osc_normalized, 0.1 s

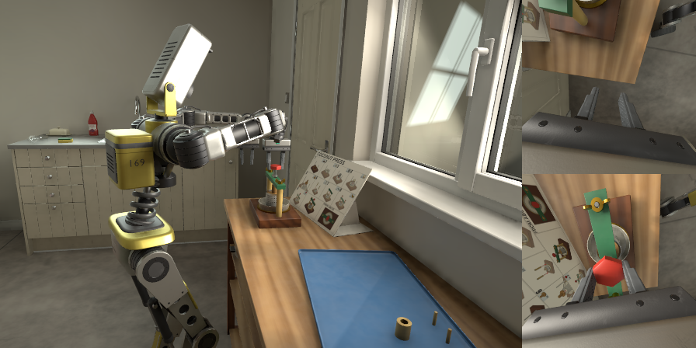R 536 21 228, 0 0 -100, -93 38 0, 46. L 548 266 201, 0 0 -100, -88 47 0, 36. Base. Camera -328 -1094 546, 56 79 -24, 82 -57 3

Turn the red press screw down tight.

[0.000, 0.000, 0.000, 0.009, 0.001, -0.342, 0.35, 0.000, 0.000, 0.000, 0.000, 0.000, 0.000, 0.34, 0.000, 0.000, 0.000]
